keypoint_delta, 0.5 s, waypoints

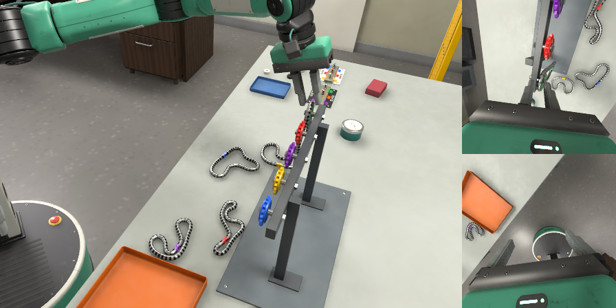R -369 481 361, 0 100 0, -86 0 -51, 110. L 185 448 724, 32 94 -12, -87 34 36, 22. Camera 704, 3 64 77, 100 -5 0

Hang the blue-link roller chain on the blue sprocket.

R500500500500500500500500500 L450506515486502505487507505
